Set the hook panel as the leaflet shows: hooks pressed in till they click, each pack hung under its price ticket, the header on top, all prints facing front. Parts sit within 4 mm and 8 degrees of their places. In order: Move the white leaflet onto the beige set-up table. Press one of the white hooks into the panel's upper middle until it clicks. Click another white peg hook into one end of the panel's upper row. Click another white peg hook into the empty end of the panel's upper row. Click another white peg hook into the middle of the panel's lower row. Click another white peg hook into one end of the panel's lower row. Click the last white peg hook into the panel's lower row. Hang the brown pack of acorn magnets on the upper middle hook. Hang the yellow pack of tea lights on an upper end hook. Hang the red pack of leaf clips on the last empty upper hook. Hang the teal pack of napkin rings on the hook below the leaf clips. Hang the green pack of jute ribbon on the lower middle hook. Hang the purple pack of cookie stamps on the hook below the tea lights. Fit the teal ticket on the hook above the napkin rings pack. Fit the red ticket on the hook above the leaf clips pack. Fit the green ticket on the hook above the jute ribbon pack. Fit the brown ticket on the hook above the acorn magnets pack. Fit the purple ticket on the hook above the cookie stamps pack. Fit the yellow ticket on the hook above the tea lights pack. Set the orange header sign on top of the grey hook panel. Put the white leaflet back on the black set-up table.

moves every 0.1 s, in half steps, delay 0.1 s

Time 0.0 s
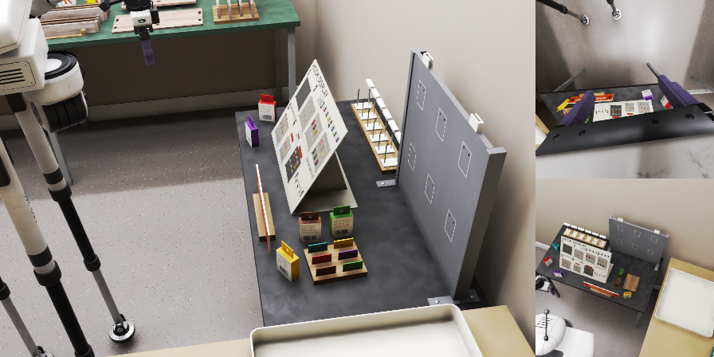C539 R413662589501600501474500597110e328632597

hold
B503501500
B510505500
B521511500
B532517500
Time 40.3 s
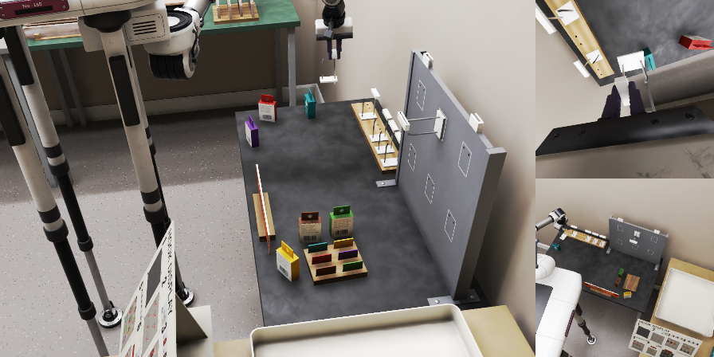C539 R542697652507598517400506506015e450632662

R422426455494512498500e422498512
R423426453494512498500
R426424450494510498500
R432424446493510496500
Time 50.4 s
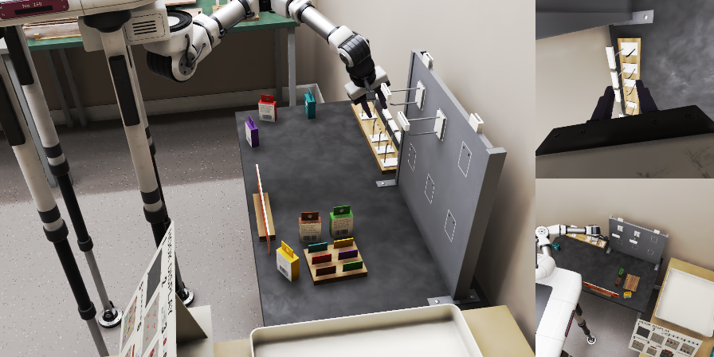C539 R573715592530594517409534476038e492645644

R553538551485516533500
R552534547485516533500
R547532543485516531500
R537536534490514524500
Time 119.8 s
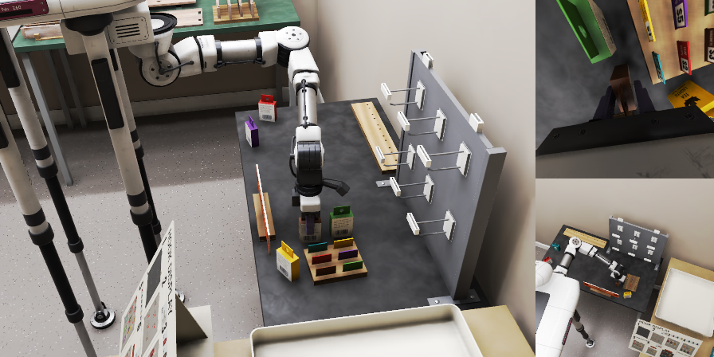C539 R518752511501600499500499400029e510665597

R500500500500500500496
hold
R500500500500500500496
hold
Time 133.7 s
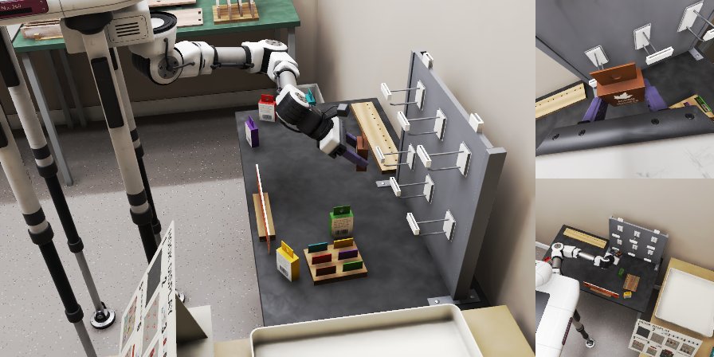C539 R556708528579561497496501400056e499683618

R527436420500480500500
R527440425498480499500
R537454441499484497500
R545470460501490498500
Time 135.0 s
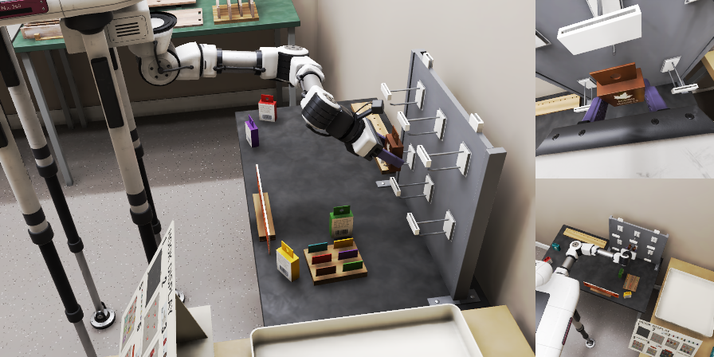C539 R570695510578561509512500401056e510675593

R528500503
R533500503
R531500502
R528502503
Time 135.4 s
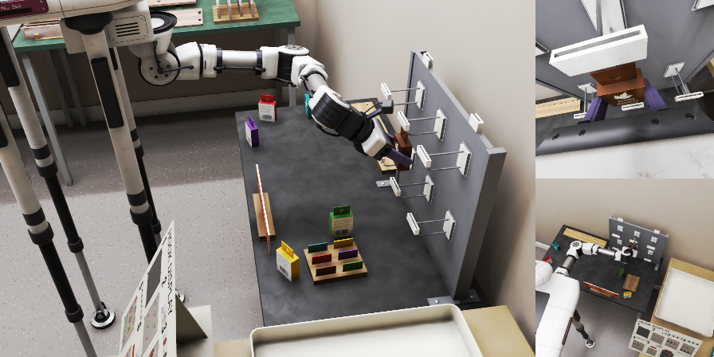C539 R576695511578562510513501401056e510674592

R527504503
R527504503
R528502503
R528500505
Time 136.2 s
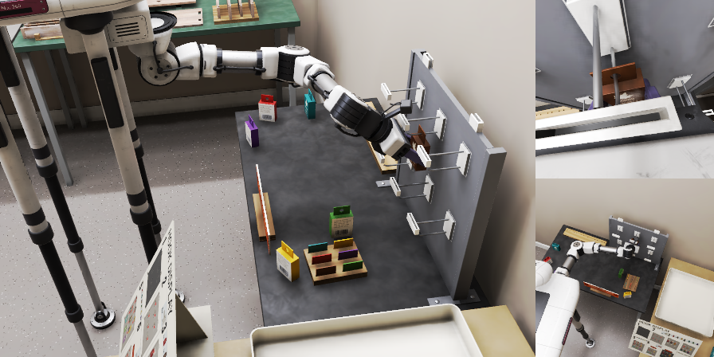C539 R585696512578562510512501401056e510674591

hold
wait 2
R500500500500500500524
hold
hold
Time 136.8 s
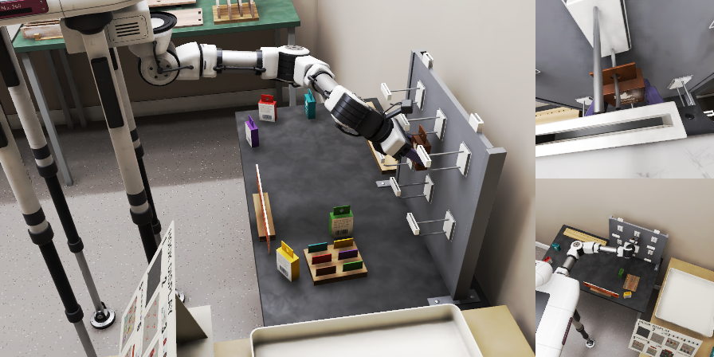C539 R585696512578562510512501401056e510674591

hold
hold
hold
R498498499
R490492499
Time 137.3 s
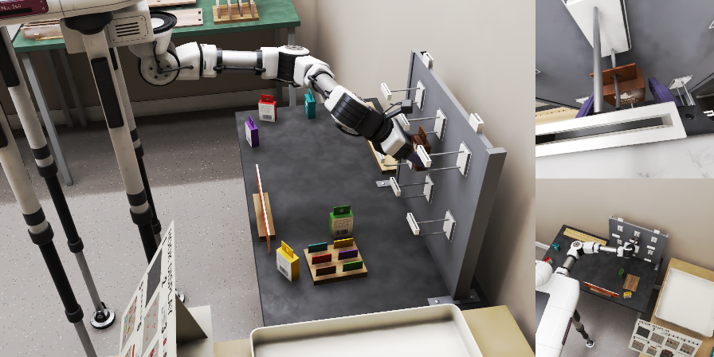C539 R585696512578562510512501401080e510674591

R478484497
R461470496
R449462494500498500500
R439462494499496504500
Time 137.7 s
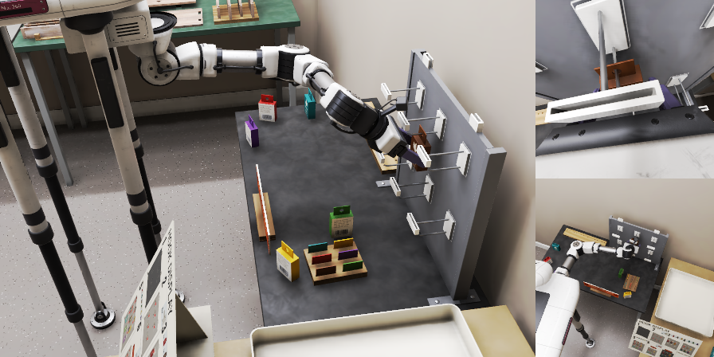C539 R580691512578561510512500401080e510672591

R430472496497490508500
R418484500493482515500e504478487
R407496501491476520500e506458489
R399504500488472523500e506442489
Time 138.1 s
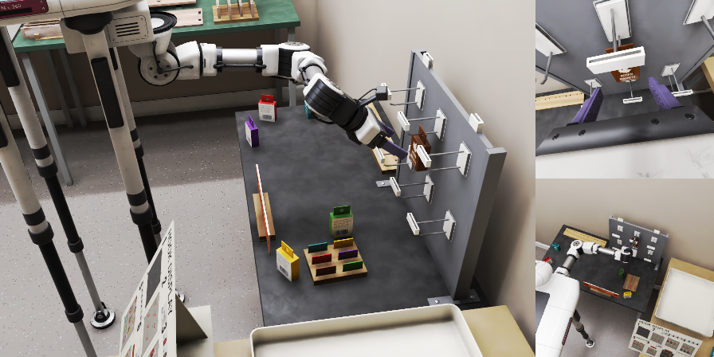C539 R564687511573567514521498402080e511668590

R395512499489472526500e504440487
R394518494489472528500
R394524490488474530500
R396542482485478531500
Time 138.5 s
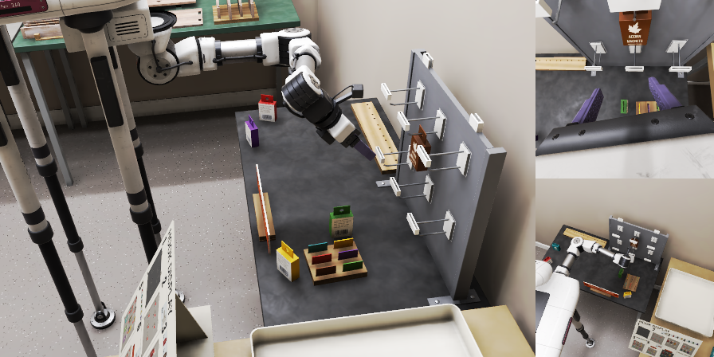C539 R543689510557580520539495408080e512662586

R406552477486482529500e496416492
R426568469489490528500e496404494
R446576465490494524500e494424485
R451588452485498525500e501486479
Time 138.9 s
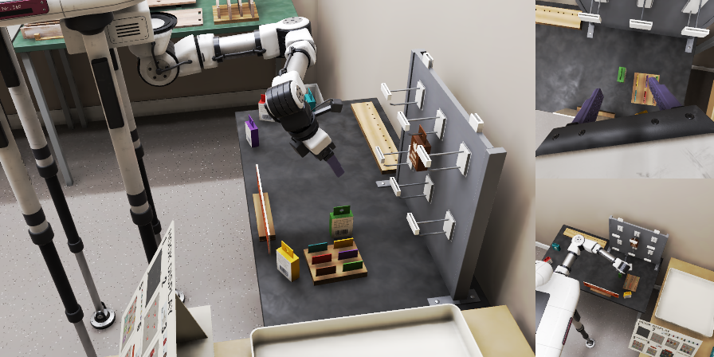C539 R526700505539590517548496413080e511648584

R450592448485498527500e505532472
R443588443484494530500e507562466
R437586441485490531500
R435576441485488531500
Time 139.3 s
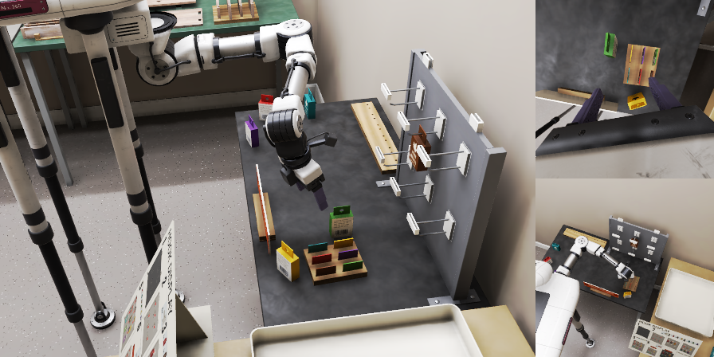C539 R516718494521597509552496415080e512658577

R437570443486486529500
R449566456488488523500e494576479
R465564472492490516500
R482552485
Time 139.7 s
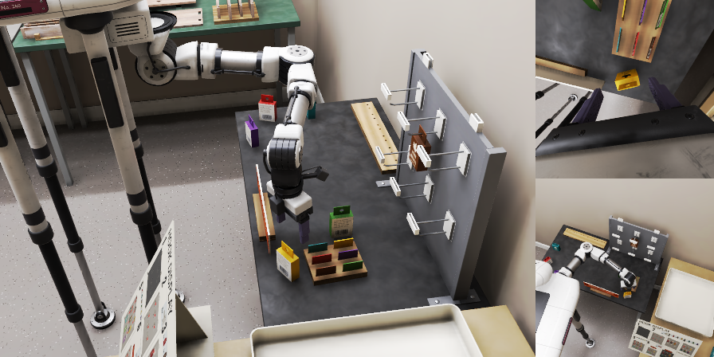C539 R505733483503600501560500420080e511672572

R492536493497498503500
R499520497
hold
hold
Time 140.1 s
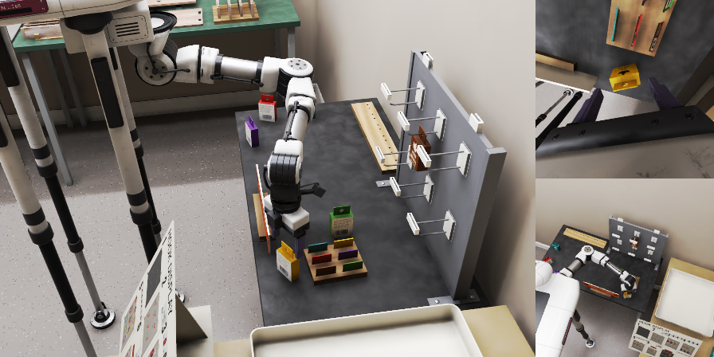C539 R503739482500600500561500421080e511676572

hold
hold
R500510500
R498522499
R498534499
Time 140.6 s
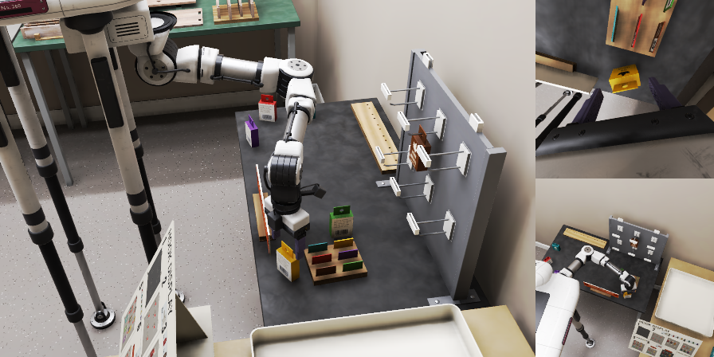C539 R503741482500600500561500421080e511677572

R498540499
R498546499
R501546498e496518499
R500540500e497512497
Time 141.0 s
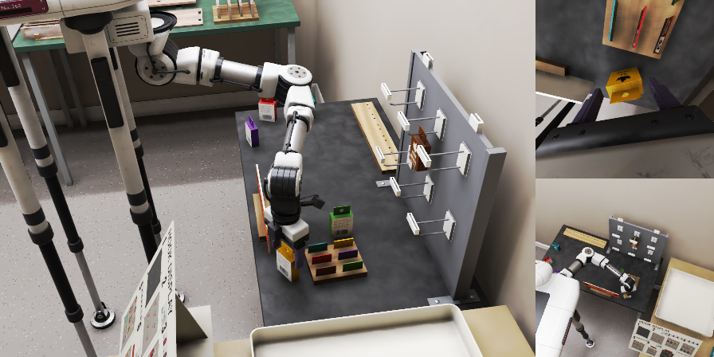C539 R503750482500600500561500421080e510681571

R500530500
R500516500
hold
R500500500
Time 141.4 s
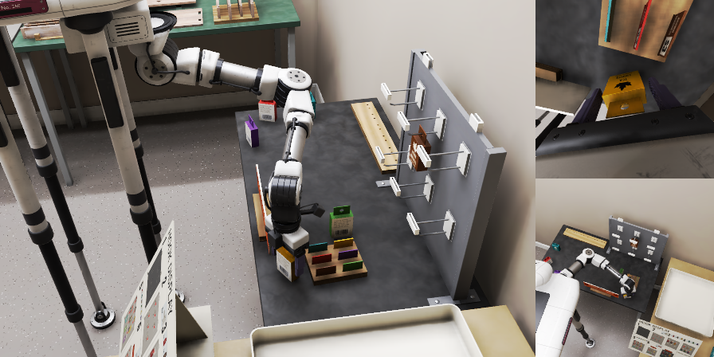C539 R503754482500600500561500421080e509683571

R500500500500500500496
hold
hold
R500500500500500500496
hold
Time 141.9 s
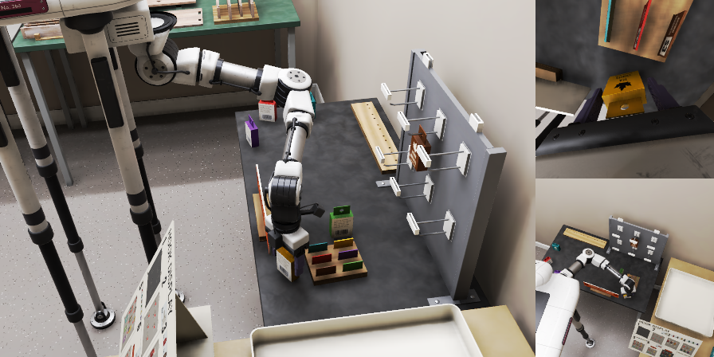C539 R503754482500600500561500421072e509683571

R500500500500500500496
hold
R500500500500500500496
hold
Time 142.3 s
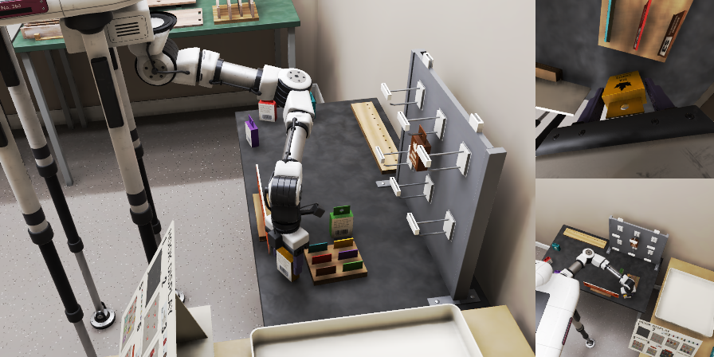C539 R503754482500600500561500421064e509683571

R500500500500500500496
hold
R500500500500500500496
hold
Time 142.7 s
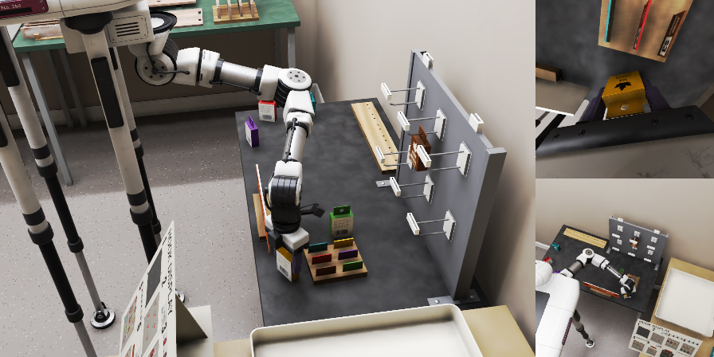C539 R503754482500600500561500421058e509683571

R500500500500500500496
hold
R500500500500500500496
R500498500
R500486500500500500505
R500474500
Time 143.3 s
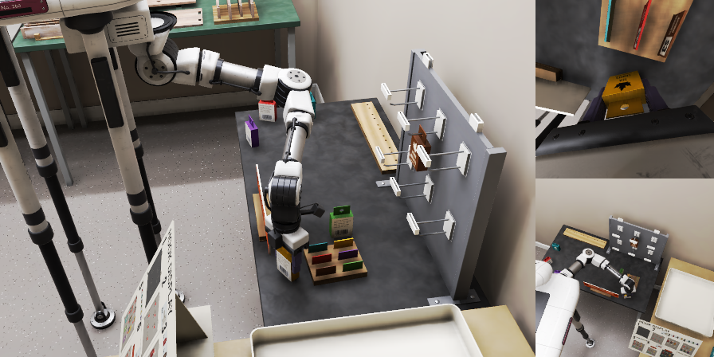C539 R503753482500600500561500421056e509682571

R501464498500496500500
R502464494500492500500
R505474485500484500500
R508486477499476502500
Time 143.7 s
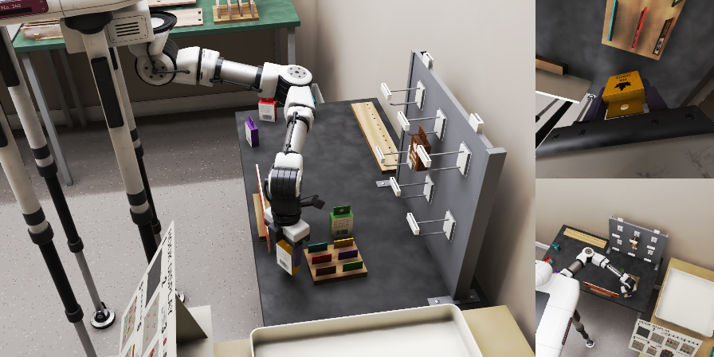C539 R503747480500600500565500424056e510680570

R511494472499468502500
R513496468498464499500e498498474
R513498466498462499500
R512496464498462499500
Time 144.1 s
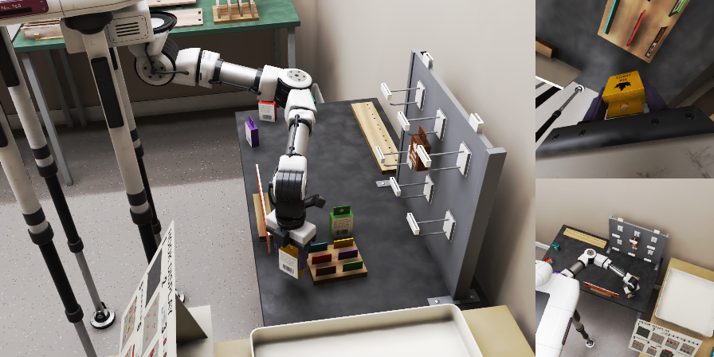C539 R506746474500600499582500442056e509680565

R513496466497460501500
R512496470498460499500
R511498472500460500500
R509498473500462500500
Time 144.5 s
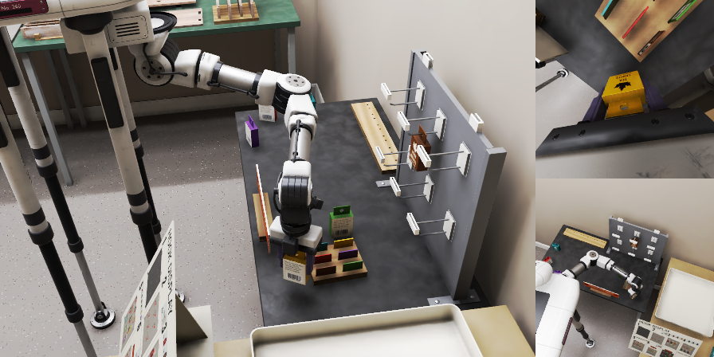C539 R508745468499600498594500467056e508682560

R510498476499462502500e496496480
R509496478498462499500
R509496478498460499500
R507498479500460500500
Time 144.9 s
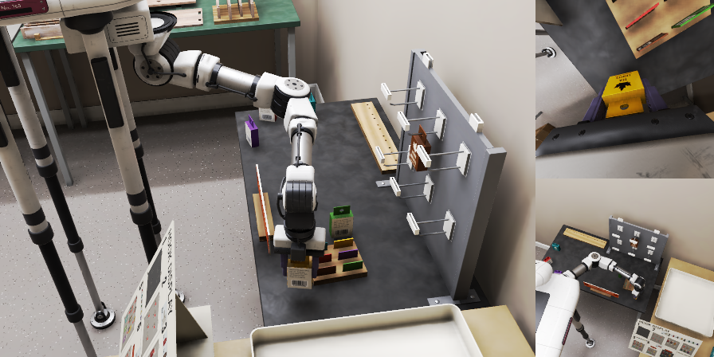C539 R510745463500600497600500494056e507682555

R508498482500460500500
R508498484500462500500
R507498485500462500500
R506498487500460500500e496500486
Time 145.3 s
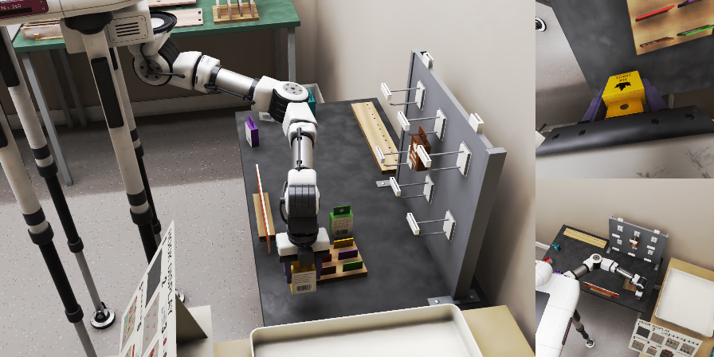C539 R511744460500600497598501521056e506683552

R505500491500460500500e497498489
R505500491500462500500e497498489
R504500493499462502500
R504498493499460502500
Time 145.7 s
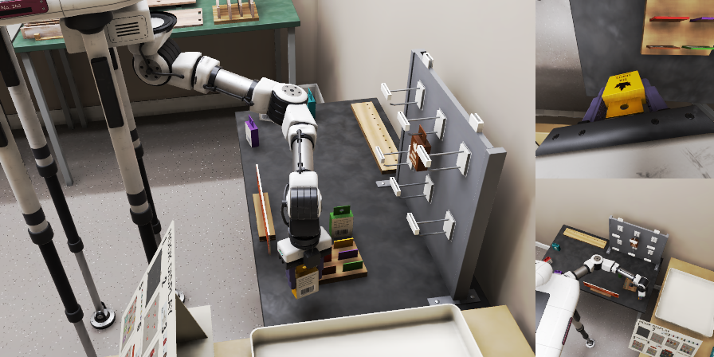C539 R513744458500600497588501547056e505683550

R504498495502460501500
R503498497502462501500
R503500499502462501500
R502500501502460501500e499500497
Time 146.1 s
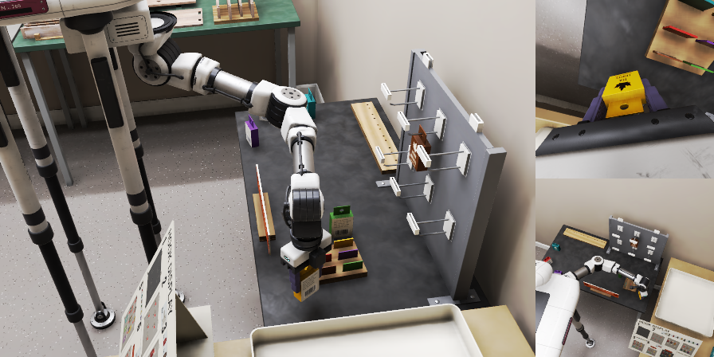C539 R513744457500600498571502570056e505684548

R500500500502462501500
R499502502500464500500
R499516502500472500500
R502528501500480500500
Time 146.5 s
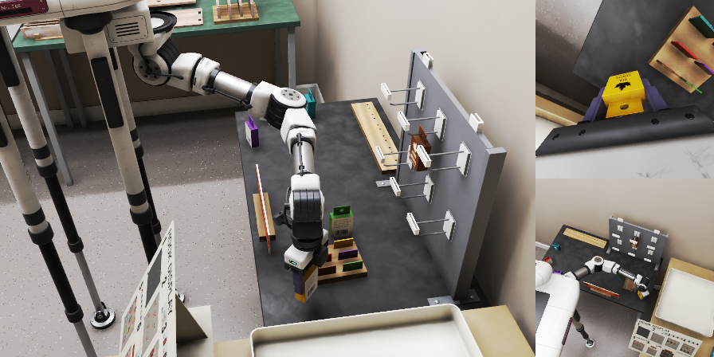C539 R513745458500600499552501585056e504685548

R500534500502488501500
R500530500
R500520500
hold
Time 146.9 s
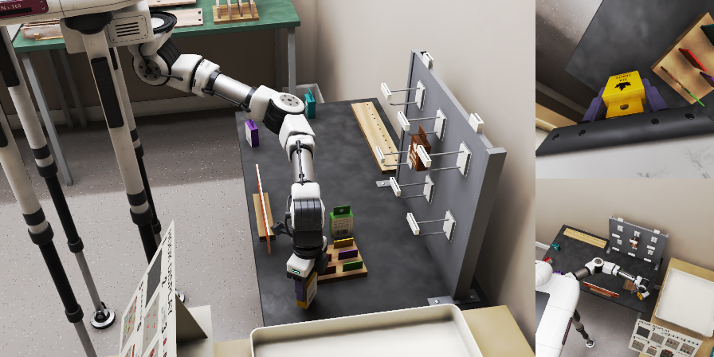C539 R513751458499600500547501588056e503688548

hold
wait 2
R499506502498500499500
R499514502
R499520502499498497500e501504504
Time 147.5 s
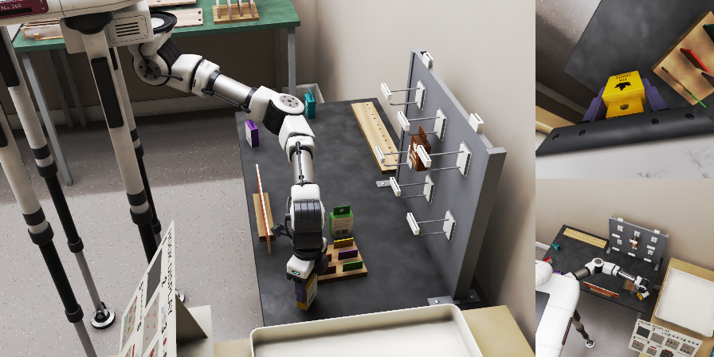C539 R513752458500600499547501588056e503689548

R498518499
R498512499498500499500
hold
hold
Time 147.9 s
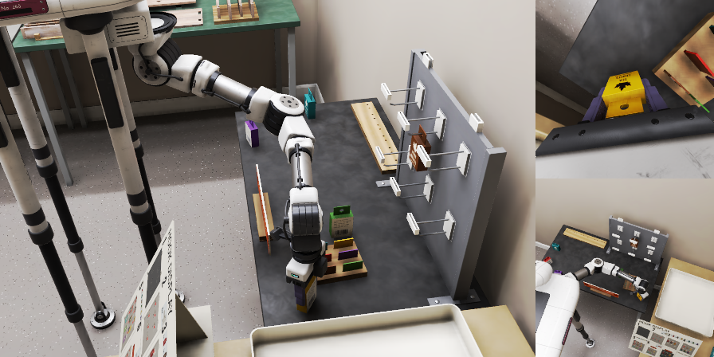C539 R513754458501600498547501588056e503689549

R500504500
R500502500500500500524
hold
hold
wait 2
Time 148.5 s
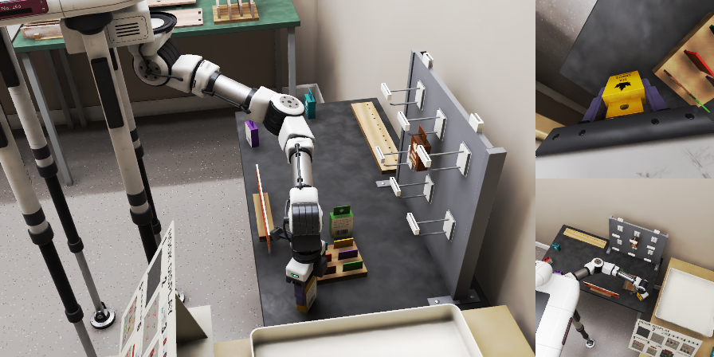C539 R513754458501600498547501588063e503689549

hold
hold
hold
R500486500
R500472500
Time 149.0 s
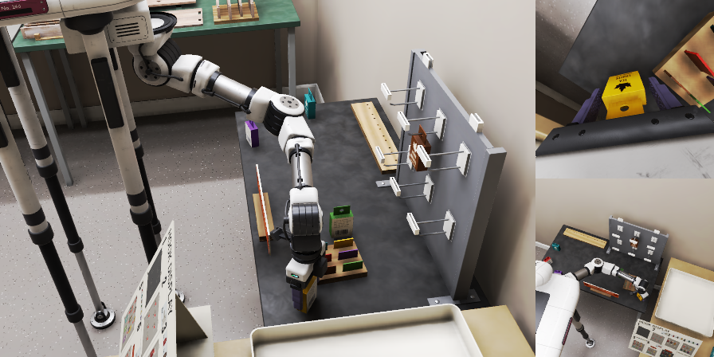C539 R513754458501600498547501588080e503689549

R502450501
R502436501502500501500
R503424499e510460495
R503424499502500501500e510456495
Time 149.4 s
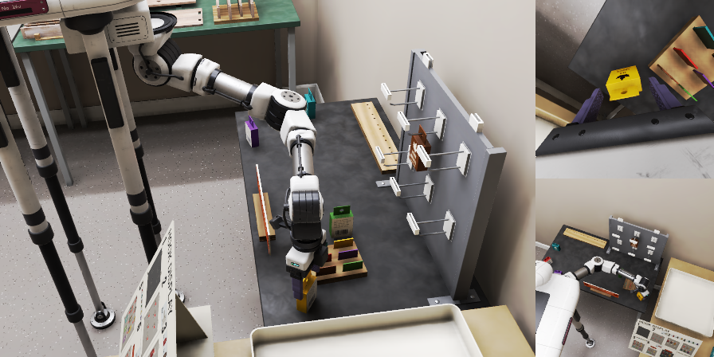C539 R514742458501600499547501588080e505684549

R502432501504504499500
R501444503505512497500
R502462501506520496500
R502480501508528494500
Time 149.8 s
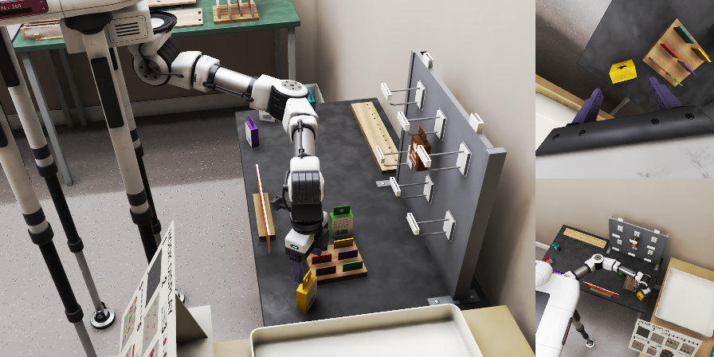C539 R514730458502600501553498585080e506677547

R502494501509534492500
R503498503509536491500
R505498504510536489500
R504498501512538489500e498478487
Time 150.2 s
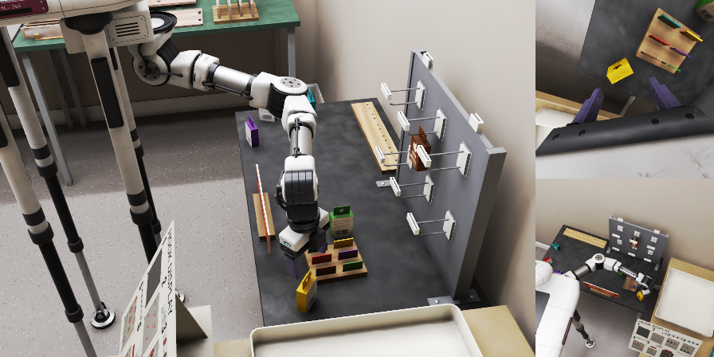C539 R515729459510599507572488569080e506674545

R502500501511538491500
R502498501509536491500
R504498501509536491500
R504498499509538491500
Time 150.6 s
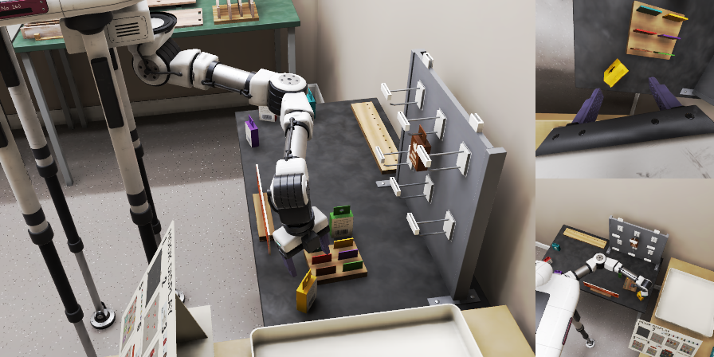C539 R515729459519598510586479547080e505671543

R504500499509538491500
R504498499509536491500e500482494
R504498501510536489500
R502498501510536489500
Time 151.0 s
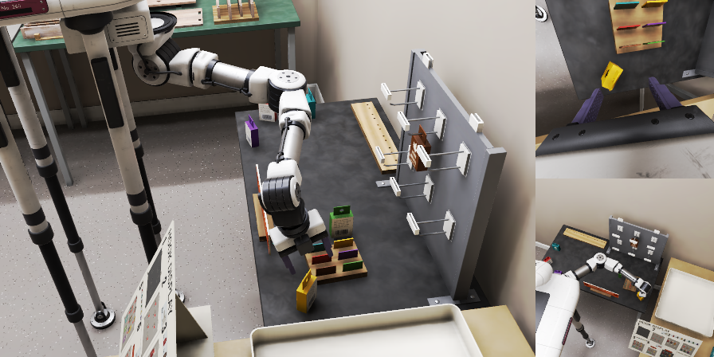C539 R516728459529595511593470521080e505668542

R503498499509538491500
R505498497511538491500
R503500499511536491500
R502500501509536491500e502482501
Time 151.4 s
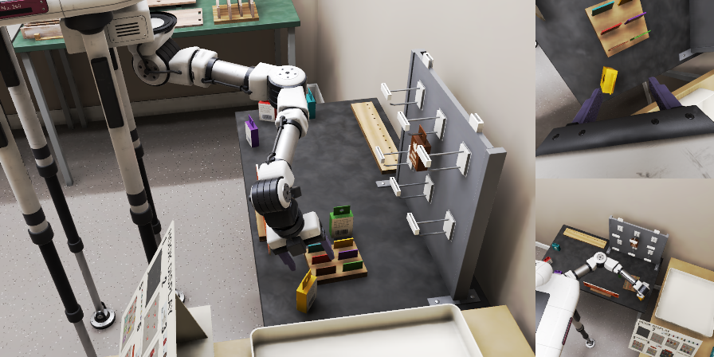C539 R516728458538592509593463494080e506665542

R502498501510536489500
R502500501512536489500
R498502499512536489500
R497502501512536489500
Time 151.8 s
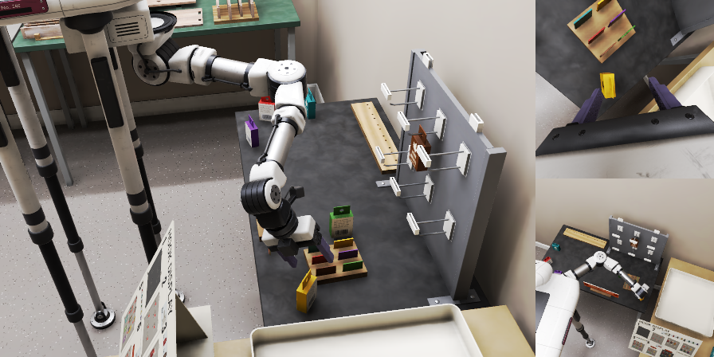C539 R517728458547588505585457468080e506662543

R497504503512536489500
R497506503513536487500e500482500
R495506503515536488500
R493506502515536488500
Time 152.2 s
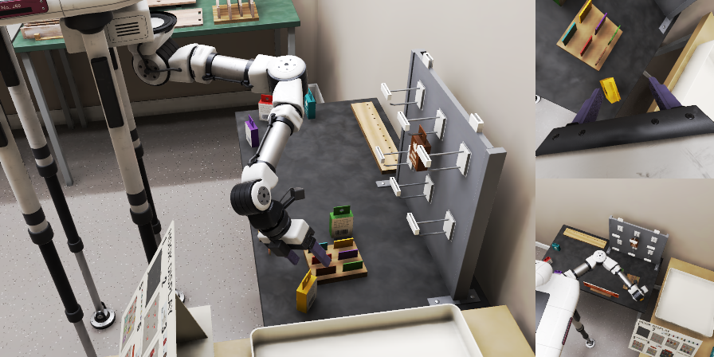C539 R516729459555584500569455444080e506659543

R492508504515534488500
R492508504513534485500
R491510503515534486500
R490512505515534486500e497484495
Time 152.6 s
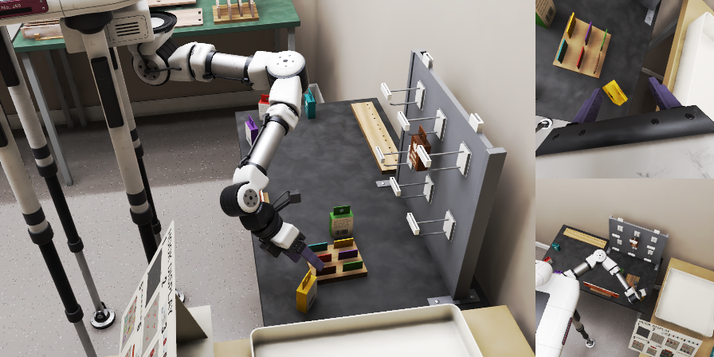C539 R514731459562578494549456425080e506657544

R488512504515532486500e497484495
R487512506515532486500e497482497
R485514506516532484500
R485514508516532484500
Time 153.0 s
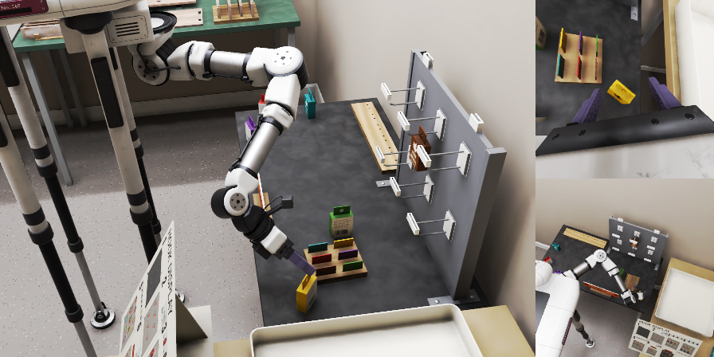C539 R512734461568572488526461411080e506654543

R483514507516532484500
R483518507518532483500
R483518507516532482500
R480518508516532482500
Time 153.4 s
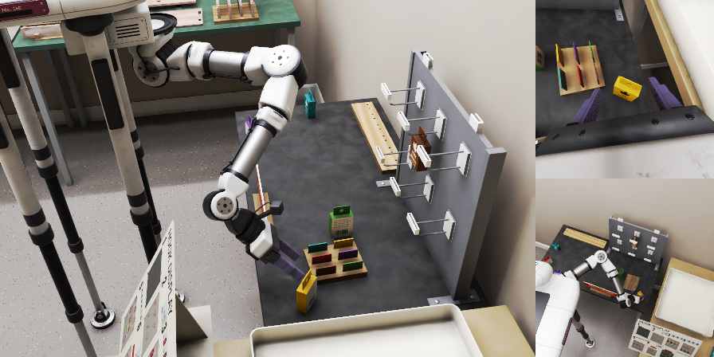C539 R508737462573566480500471404080e505652541

R478518509516532482500e491488482
R478518508516530482500
R480520508516530482500
R480520508516530482500
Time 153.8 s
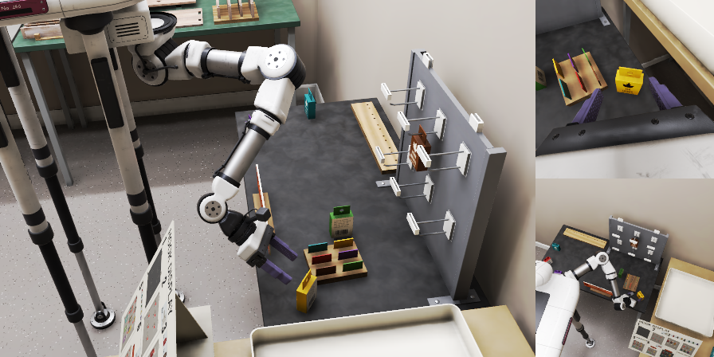C539 R504741463575559471476483404080e503651537

R482518509516530482500
R484518505516528484500e498508493
R496524499513522487500e505528504
R511528493509516491500e510542514
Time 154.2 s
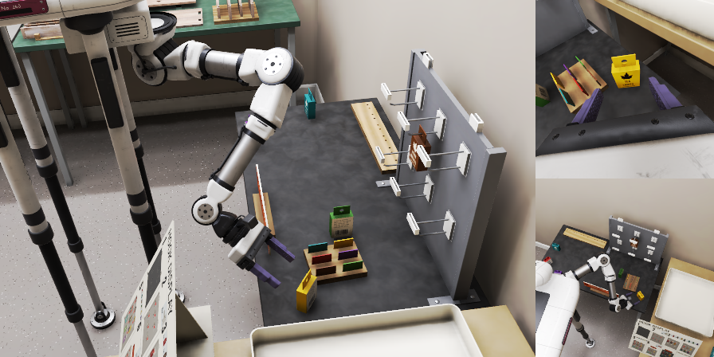C539 R501744464575554463457497410080e502652536

R521526488e514542521
R521518488501504498500e512532515
R515510492e504516508
hold
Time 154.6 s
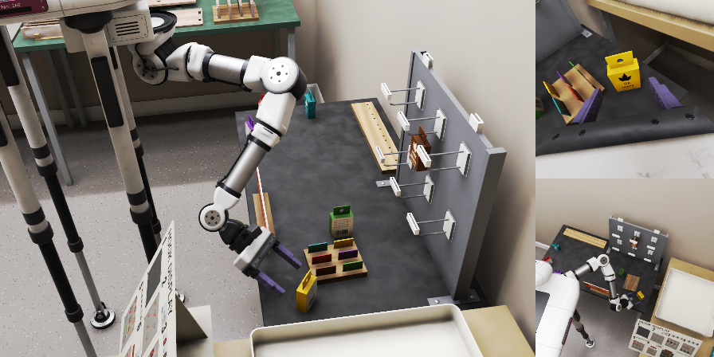C539 R505749462575553461454500411080e504659538

R503498499500500500500
hold
hold
R506506496e503512503
R514512490
